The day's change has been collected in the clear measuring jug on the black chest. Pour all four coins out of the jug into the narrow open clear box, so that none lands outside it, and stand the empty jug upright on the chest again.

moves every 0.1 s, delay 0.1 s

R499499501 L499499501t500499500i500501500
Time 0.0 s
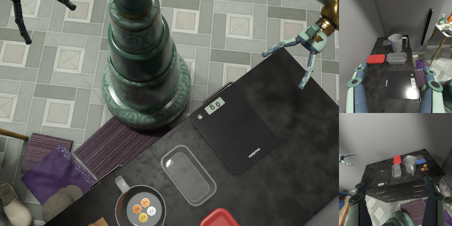C575 R452633332558547434420522445083t500451596i500549597e381652378 L563658321437547438439518577083t500550596i500451597e568672396

L490499498502500499500t500490500i500512500
L477498493506500499500t500488502i500510503
L465498489509500498500t500476503i500535501
L457499485511500496500t500499499i500502499
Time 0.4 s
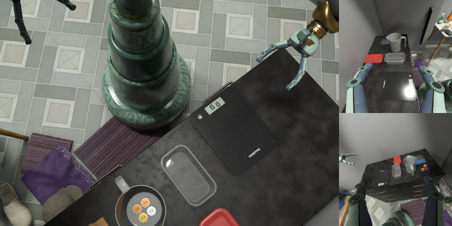C575 R452633332558547434420522445083t500451596i500549597e381652378 L556658319437551441439514578069t500540598i500460598e568671395

L453502483511500495500t500503498
L451506482510501494500t500508497i500488497
L452509481508501493500t500498500i500506499e500489470
L453512480507501493500t500477499i500534493e494493465
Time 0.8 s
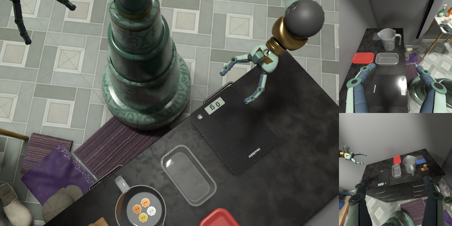C575 R452633332558547434420522445083t500450596i500549597e381652378 L536660311442565451440507580065t500539597i500463597e571666387

L454515479506501492500t500500499i500498500e487498462
L455518479504501492500t500505499e479504462
L456520478503501492500e472508464
L458522477502501491500
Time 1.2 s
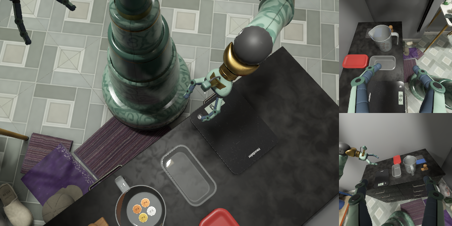C575 R451633332558547434420522445083t500450596i500549597e381652378 L517668302449574456442508581055t500535597i500469598e566665372

R500500502 L460524476500500491500i500496499
L462526475499499492500
L463527474499498493500
R500499502 L465527473498497494500
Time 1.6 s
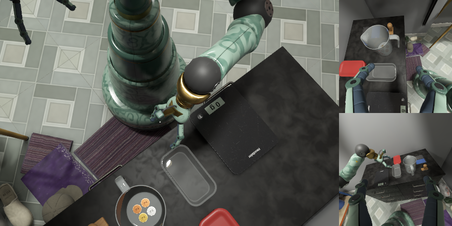C575 R451633332558547434420522445083t500450596i500549597e381652379 L500679291459580456443515581064t500538596i500462597e552668360

L467527473497496494500
L469526473497495495500
L473523475497495496500
L478520478497496497500e466500489
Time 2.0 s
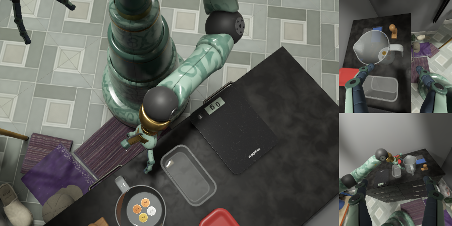C575 R451633332558547434420522445083t500450596i500549597e381652379 L485690279469582451440523576065t500538596i500462597e536669352

L486513486498497499500
L494505495
L500500500
hold
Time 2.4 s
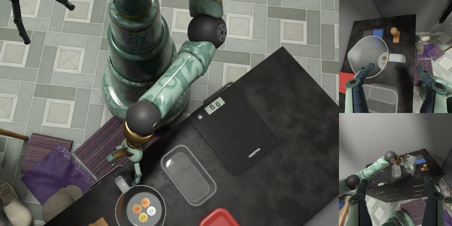C575 R451633332558547434420522445083t500450596i500549597e381652378 L480695274472581448437526574065t500538596i500462597e526669349

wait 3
L502498502
hold
L501499502
hold
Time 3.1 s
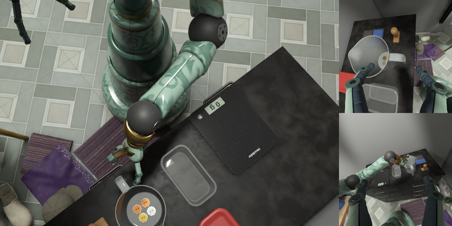C575 R451633332558547434420522445083t500450596i500549597e381652378 L480695274472581448437525574065t500538596i500462597e527669349

hold
L499507498
L497515494
L495521491
L495524490
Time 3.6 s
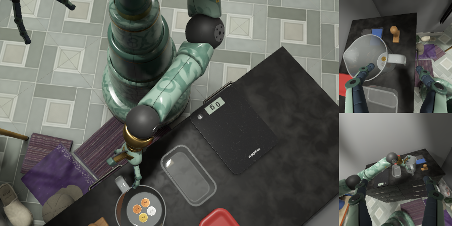C575 R451633332558547434420522445083t500450596i500549597e381652378 L479700272472581448437525574065t500538596i500462597e525669349

L496525492
L496524493
L497522495
L498518497
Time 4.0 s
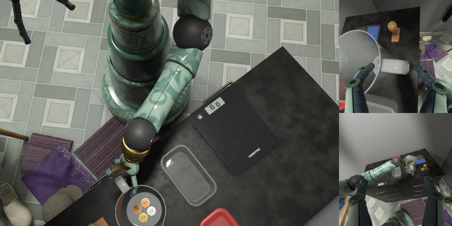C575 R451633332558547434420522445083t500450596i500549597e381652378 L477711268472581448437525574065t500538596i500462597e518668347

L500510499
hold
hold
hold
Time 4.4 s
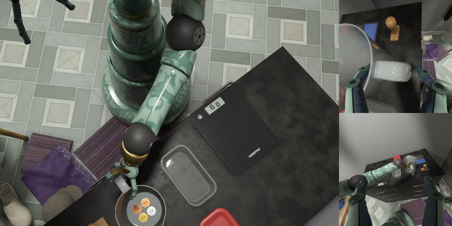C575 R451633332558547434420522445083t500450596i500549597e381652378 L476715267472581448438526574065t500538596i500462597e514666346

hold
Lt500492500i500505500
Lt500486500i500512500
Lt500488500
Li500511500
Lt500499500i500510499
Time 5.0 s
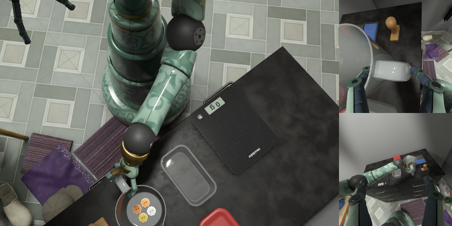C575 R451633332558547434420522445083t500450596i500549597e381652378 L476715267472581448438526574047t500528597i500470597e514666346

Lt500479495i500534488
Lt500464483i500547468
Lt500460478i500547463
Lt500458475i500547458
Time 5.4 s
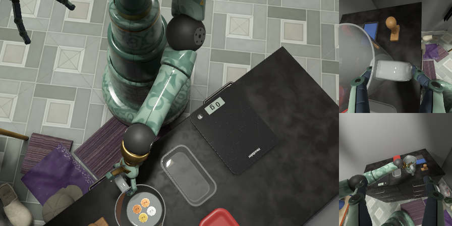C575 R451633332558547434420522445083t500450596i500549597e381652378 L477715267472581448437525574041t500528597i500476596e514666346

Lt500458472i500547457
hold
Lt500457472i500547458
hold
L501498502
L501493501
L501487501
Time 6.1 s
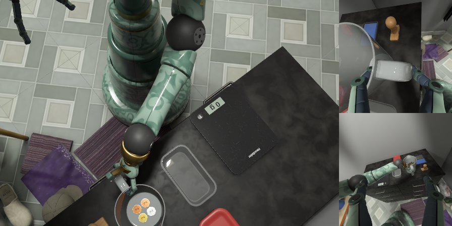C575 R451633332558547434420522445083t500450596i500549597e381652378 L477715267472581449437525574040t500528596i500477596e514666346

L501477502
L501468502500499500500
L500460501502495502500
L499456499506491505500e497487492
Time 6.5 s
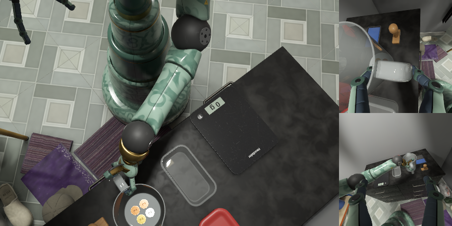C575 R451633332558547434420522445083t500450596i500549597e381652378 L477706267472581449437525574040t500528596i500477596e517666346

L500462498508489508500
L500471497509488510500
L502478497509487510500
L503482497508487511500
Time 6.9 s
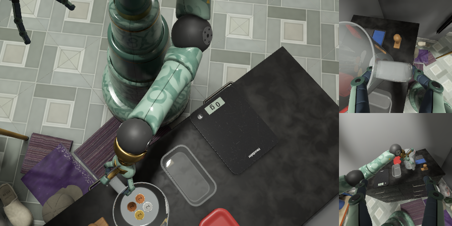C575 R451633332558547434420522445083t500450596i500549597e381652379 L476691265471584454424509565040t500528596i500477596e517661342

L504486497507487511500
L505489498507487511500
L506490498507487512500
L507491498507487512500
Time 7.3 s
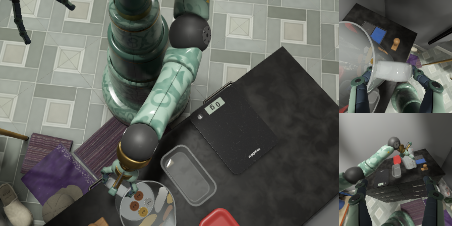C575 R451633332558547434420522445083t500450596i500549597e381652379 L477685264466584458413489549040t500528596i500476596e516657340

L508491499506487512500
L509492500505487513500
L510494501504487513500
L510496501503487513500
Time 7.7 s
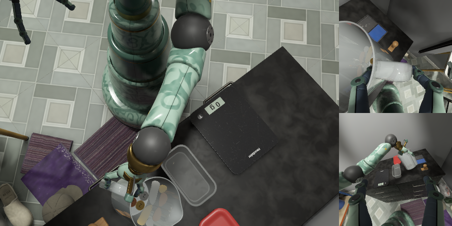C575 R451633332558547434420522445083t500450596i500549597e381652379 L480682262458581459410468529040t500528596i500476596e517656340

L510497502503487513500
L511498503502486514500
L512498504501487514500e504515509
L512500505501487514500
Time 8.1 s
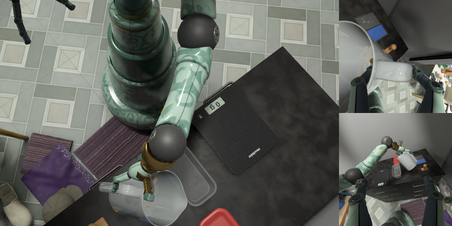C575 R451633332558547434420522445083t500450596i500549597e381652379 L484681262451574454414449509040t500527596i500476596e521661343

L512502506501487514500
L512503507500487514500
L512505508499487514500
L512507509498487514500
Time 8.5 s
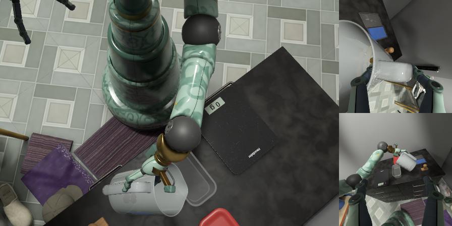C575 R451633332558547434420522445083t500450596i500549597e381652379 L489682264446564445427432493040t500527596i500476596e523669348

L511508509498487513500
L510509510498488512500
L509509510497490511500
L507508508497492509500
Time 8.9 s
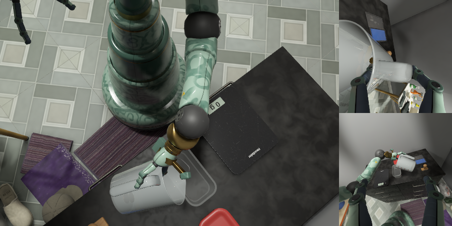C575 R451633332558547434420522445083t500450596i500549597e381652379 L493686267447552433444419482040t500527596i500476596e524678357

L504504505498495505500
hold
hold
hold
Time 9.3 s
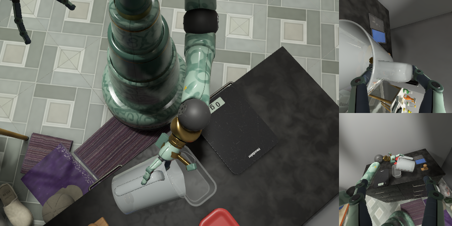C575 R451633332558547434420522445083t500450596i500549597e381652379 L495688268448546428452414480040t500527596i500476596e524681361

hold
hold
L500499502
hold
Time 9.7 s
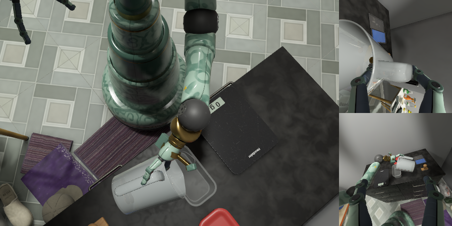C575 R451633332558547434420522445083t500450596i500549597e381652379 L495688268448546428452414480040t500527596i500476596e524681361

hold
L500498501
hold
L501499502500500501500
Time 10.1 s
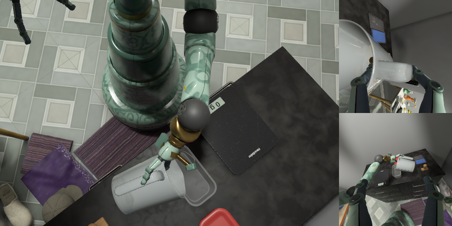C575 R451633332558547434420522445083t500450596i500549597e381652379 L495688268448546428452414480040t500527596i500476596e524681361

L505501503499501505500
L511502504497502510500
L515504506496502513500
L515505507496502514500e502504506
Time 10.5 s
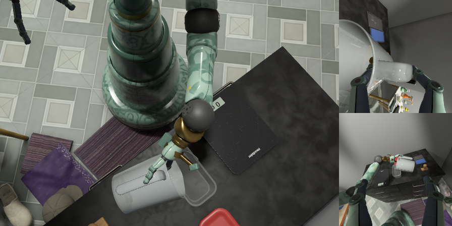C575 R451633332558547434420522445083t500450596i500549597e381652379 L497688269444541428458411482040t500527596i500477596e526682363

L514503506496501513500
L512503505497501511500
L511501504497501509500
L510499504497501508500i500547460
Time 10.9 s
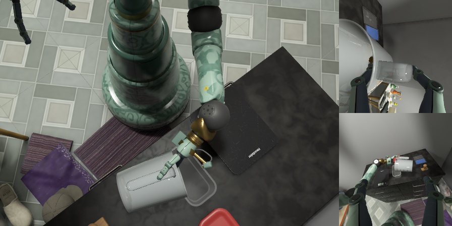C575 R451633332558547434420522445083t500450596i500549597e381652379 L503690271436526427475404487040t500527596i500477596e527684365

L509499505497500508500
L509499505497500508500
L509499505498500507500
L510499504498500507500
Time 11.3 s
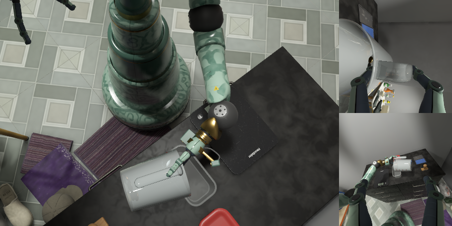C575 R451633332558547434420522445083t500450596i500549597e381652379 L507690272433516427487401491040t500527596i500477596e527684367

L510499504497500507500
L510499504497500508500
L509500505497500508500
L509500505497500507500
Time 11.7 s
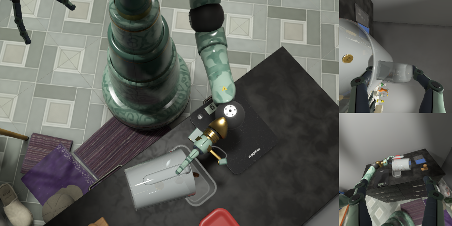C575 R451633332558547434420522445083t500450596i500549597e381652379 L511691273432506427497400494040t500527596i500477596e528685367

L510501505498500507500
L510502505498500508500
L512502505497500510500
L513503505496500511500
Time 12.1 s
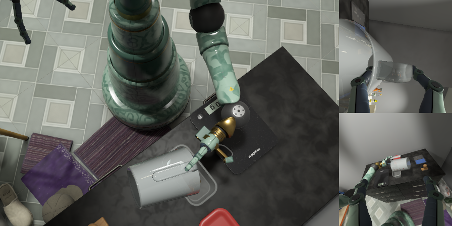C575 R451633332558547434420522445083t500450596i500549597e381652379 L515691275432496427508400497040t500527596i500477596e528685367

L514504506496500511500
L513504506496500510500
L508502504497500506500
hold
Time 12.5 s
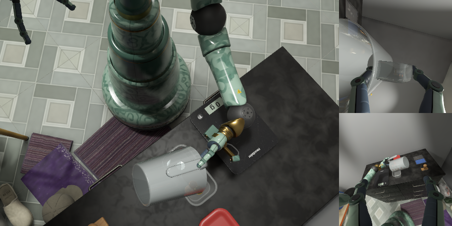C575 R451633332558547434420522445083t500450596i500549597e381652379 L521693277434482427523403502040t500527596i500477596e529683365

hold
hold
L497490498502503496500
L494481494503506492500
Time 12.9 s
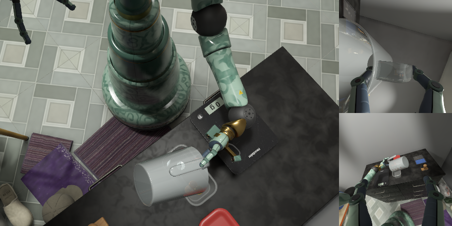C575 R451633332558547434420522445083t500450596i500549597e381652379 L521693277434481428524403503040t500527596i500477596e529683365

L492478491503508488500
L491481489503509486500
L490486488503509484500
L488491489503509484500
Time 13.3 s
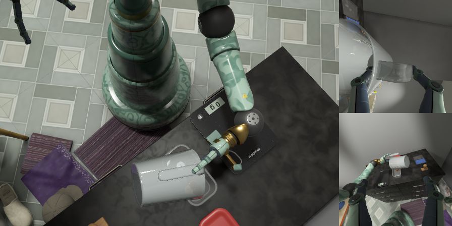C575 R451633332558547434420522445083t500450596i500549597e381652379 L518685272423498436505400497040t500527596i500477596e533679361

L487494490502510484500
L486496490502510484500
L485499491501510483500
L484500492500510483500
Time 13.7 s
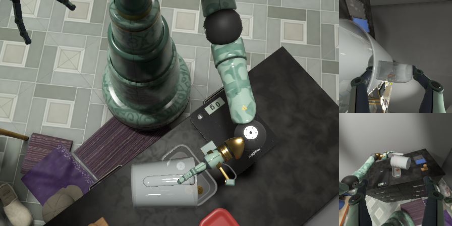C575 R451633332558547434420522445083t500450596i500549597e381652379 L512684267417520448480402495040t500527596i500477596e535671353

L484496493499510484500
L484491494499510484500
L483489495499510483500
L482489496498510484500
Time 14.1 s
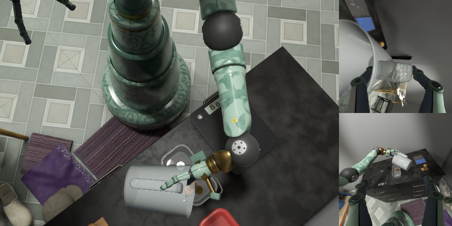C575 R451633332558547434420522445083t500450596i500549597e381652379 L505683263418540460456410501040t500527596i500477596e533661345

L482490498497510484500
L483491499496510484500
L483492499496510484500
L483494500496510484500
